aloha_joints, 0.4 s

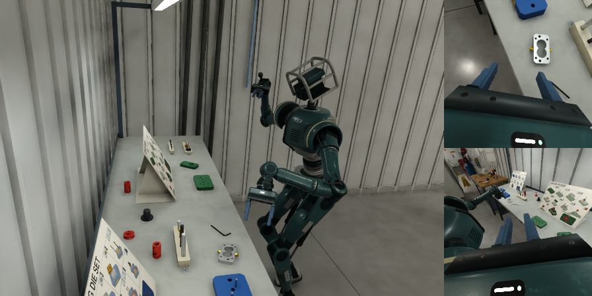R joints 1 65 67 135 -46 77 -7, 252 -256 433, 52 82 -23, 85 -51 10, 25. L joints 26 60 -14 98 -151 93 64, 489 549 108, 33 52 -79, 83 -56 -2, 82. Torso joints 425. Base. Camera 915 1594 817, -23 -91 -35, -97 23 6
[0.455, 1.056, -0.237, 1.717, -2.636, 1.630, 1.110, 0.75, 0.022, 1.134, 1.163, 2.351, -0.797, 1.337, -0.128, 0.23, 0.425, 0.000, 0.000, 0.000]

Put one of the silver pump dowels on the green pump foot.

[0.451, 1.058, -0.234, 1.719, -2.634, 1.630, 1.111, 0.75, 0.023, 1.135, 1.166, 2.354, -0.795, 1.337, -0.124, 0.23, 0.425, 0.106, -0.038, 0.085]
